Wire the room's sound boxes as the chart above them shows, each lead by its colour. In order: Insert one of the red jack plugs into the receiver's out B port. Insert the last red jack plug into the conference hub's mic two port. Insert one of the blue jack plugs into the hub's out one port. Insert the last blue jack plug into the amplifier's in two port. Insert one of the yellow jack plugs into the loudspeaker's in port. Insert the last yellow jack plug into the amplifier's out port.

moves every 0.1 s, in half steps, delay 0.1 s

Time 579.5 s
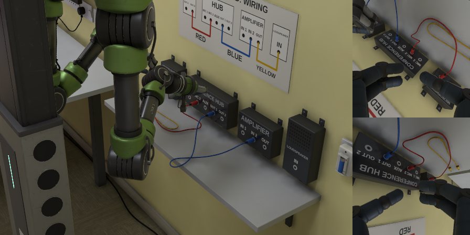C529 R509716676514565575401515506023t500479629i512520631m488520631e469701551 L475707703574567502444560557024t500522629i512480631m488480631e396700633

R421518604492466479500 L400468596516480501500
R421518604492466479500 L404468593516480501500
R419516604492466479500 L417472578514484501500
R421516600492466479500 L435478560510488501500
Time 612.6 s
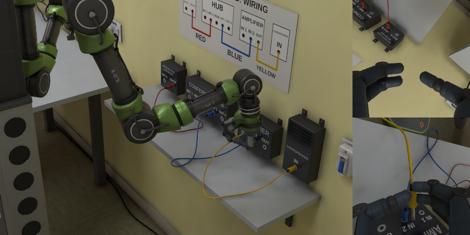C529 R546734625468588535436452560003t500491625i512510629m488513631e472696592 L423699756572566523434553554024t500522629i512480631m488480631e377700664

R567558488501518506500
R551554503
R527536508
R509518505500500498500
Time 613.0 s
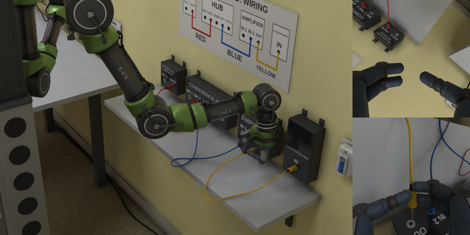C529 R559743622468586540447448567003t500491625i512510629m488513631e483692592 L424699756572566523434552554024t500522629i512480631m488480631e377700664

R500504502
hold
hold
hold
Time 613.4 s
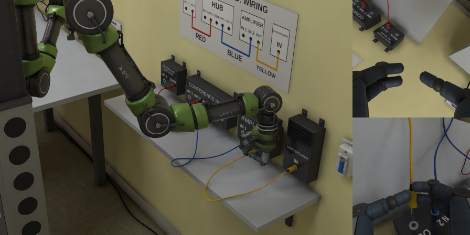C529 R559745623468586540447449567003t500491625i512510629m488513631e484691592 L423699756572566523434552554024t500522629i512480631m488480631e377700664

hold
hold
R498498500
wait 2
R507498505498498504500
R515498511495496507500
R517496512495496507500
R513498511
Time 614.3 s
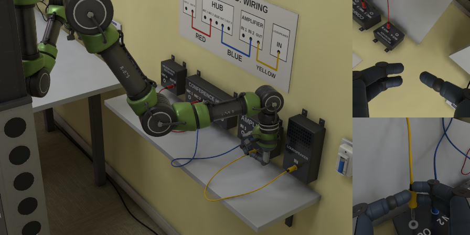C529 R560745624466586539447448567003t500491625i512510629m488513631e486690593 L423699756572566523434552554024t500522629i512480631m488480631e377700664

R511498509
R511498507
R511496505505504493500
R509496505509508489500
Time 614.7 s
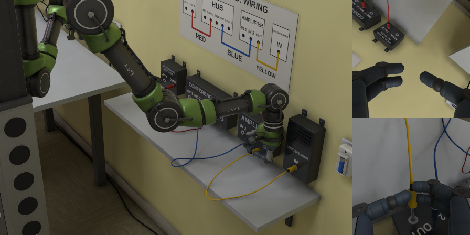C529 R563745625465586537447449568003t500491625i512510629m488513631e490688595 L423699756572566523434552554024t500522629i512480631m488480631e377700664

R509496505511512485500
R509494505512512483500
R511494505512512483500
R511492505512512483500
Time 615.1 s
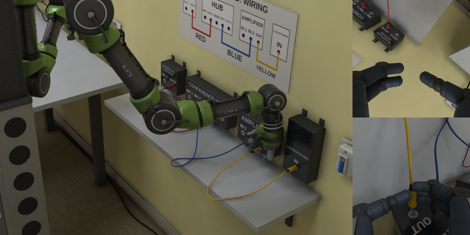C529 R565745626472586544447449568003t500491625i512510629m488512632e487689594 L423699756572566523434552554024t500522629i512480631m488480631e377700664

R511492505
R508494503505506493500t500520485i500483489m500479485
hold
hold
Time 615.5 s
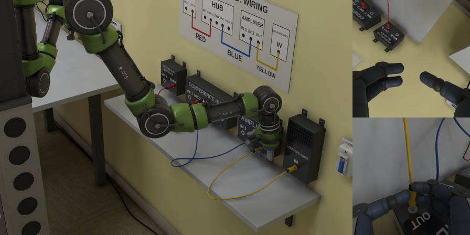C529 R566744627480585549447449568003t500491626i512509629m488512632e483691592 L423699756572566523434552554024t500522629i512480631m488480631e377700664

R502494500502500498500
hold
R504494502
R508494503
R513492505
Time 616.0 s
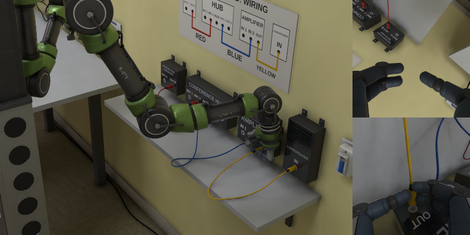C529 R566744627481584550448448568003t500491626i512509629m488512632e483691592 L423699756572566523434552554024t500522629i512480631m488480631e377700664

R515492507
R517492508
R517494510
R519494512
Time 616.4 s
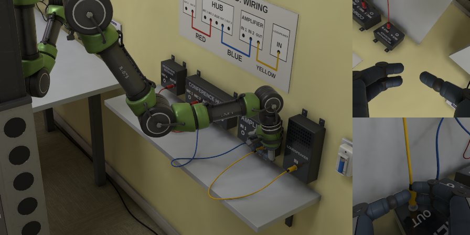C529 R567744627480584550448448568003t500491626i512509629m488512632e485691592 L423699756572566523434552554024t500522629i512480631m488480631e377700664

R519494514
R517494510
hold
R509494505
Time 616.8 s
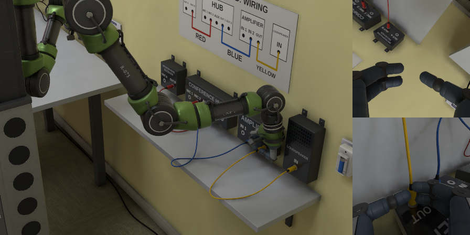C529 R569744629481584550448448568003t500491626i512510629m488512632e486690593 L423699756572566523434552554024t500522629i512480631m488480631e377700664

hold
hold
hold
R511494507
R513494509
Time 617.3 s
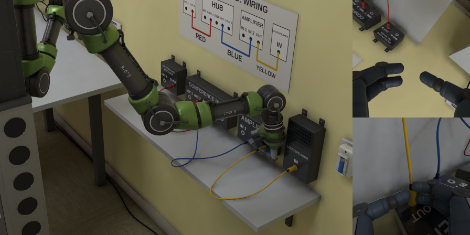C529 R569744629481584550448448568003t500491626i512510629m488512632e487689593 L423699756572566523434552554024t500522629i512480631m488480631e377700664

hold
hold
R509494505
R506494503
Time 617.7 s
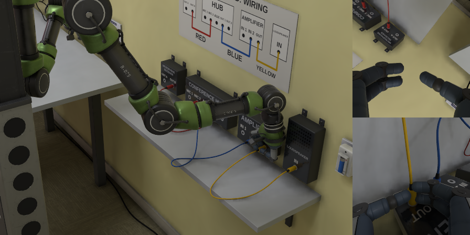C529 R569744629481584550448448568003t500491626i512510629m488512632e487689593 L423698756572566523434553554024t500522629i512480631m488480631e377700664

R502494500
R498494498
R498494498
hold
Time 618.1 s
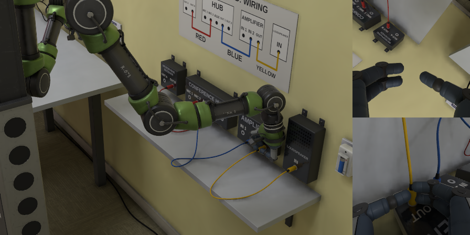C529 R569744629481584550448448568003t500491626i512510629m488512632e486690593 L423699756572566523434552554024t500522629i512480631m488480631e377700664

hold
Ri500482489m500479485
Rt500511491i500491493m500487490
Rt500493500i500507499m500504497
Rt500479503i500520501m500517499
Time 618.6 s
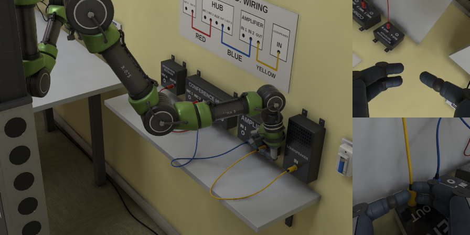C529 R569744629481584550448448568003t500491626i512510629m488512631e486690593 L423699756572566523434552554024t500522629i512480631m488480631e377700664

Rt500476504i500522502m500520500
Rt500483503i500516502m500516501
Rt500493501i500507501m500507500
Rt500499500i500502500
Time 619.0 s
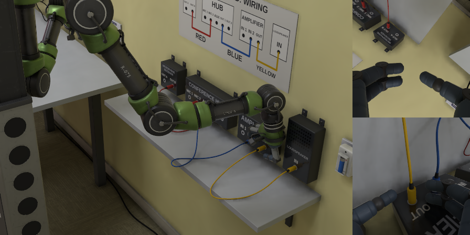C529 R569744629481584550447448567045t500468629i512530631m488530631e486690593 L423699756572566523434552554024t500522629i512480631m488480631e377700664

R496496498
R495482488
R488464477
R472446458502500498500
R451434444503500494500
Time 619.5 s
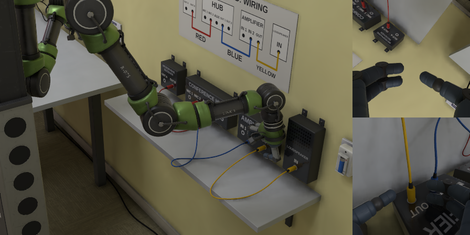C529 R569741627481584550447448567046t500468629i512531631m488531631e485690592 L423699756572566523434552554024t500522629i512480631m488480631e377700664

R432432434507500489500m500499500
R419436433511500487500
R411442432513500485500
R410446434512500483500
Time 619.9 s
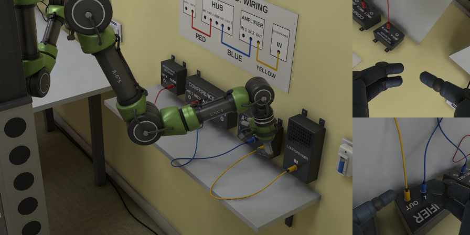C529 R559730617486584553445449566046t500468629i512531631m488531631e474695587 L423699756572566523434552554024t500522629i512480631m488480631e377700664

R408446436512498483500
R408446438512498483500
R406446438512498483500
R408450438511500485500
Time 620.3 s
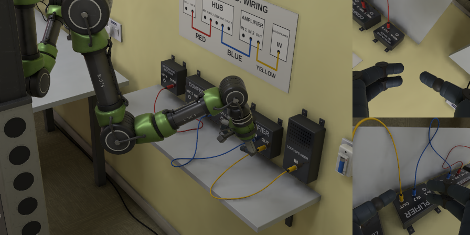C529 R546722608494581558440450563045t500468629i512531631m488530631e456700583 L423699756572566523434552554024t500522629i512480631m488480631e377700664

R421456447509500487500
R440466459
R464480477
hold
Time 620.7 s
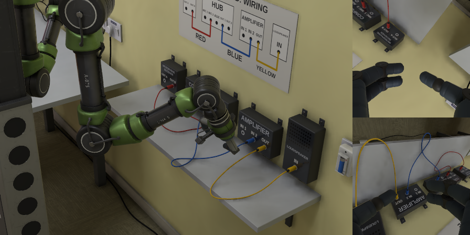C529 R531713597502577564435452559045t500468629i512531631m488530631e442701583 L423699756572566523434553554024t500522629i512480631m488480631e377700664

hold
hold
hold
R498498498
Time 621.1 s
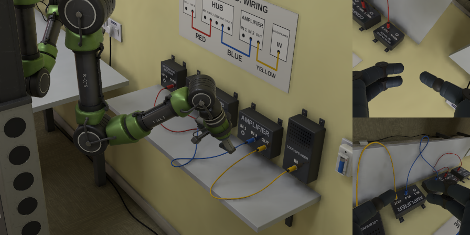C529 R529712596501577564435452559045t500468629i512531631m488530631e441701583 L423699756572566523434552554024t500522629i512480631m488480631e377700664

hold
hold
R498498496
hold
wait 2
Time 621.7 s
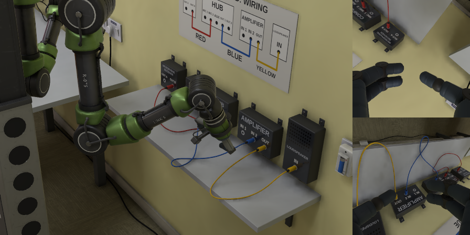C529 R529712595501577564435452559045t500468629i512531631m488530631e441701583 L423699756572566523434552554024t500522629i512480631m488480631e377700664

hold
hold
hold
hold
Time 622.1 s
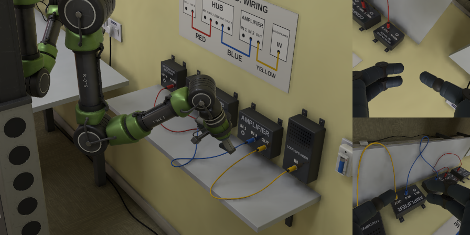C529 R529712595501577564435452559045t500468629i512531631m488530631e441701583 L423699756572566523434552554024t500522629i512480631m488480631e377700664

hold
hold
hold
hold
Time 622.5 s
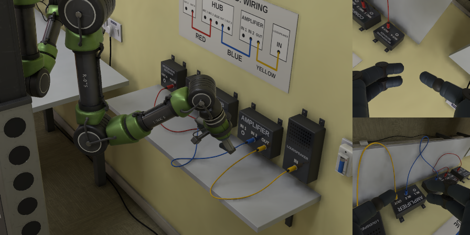C529 R529712595501577564435452559045t500468629i512531631m488530631e441701583 L423699756572566523434552554024t500522629i512480631m488480631e377700664

done
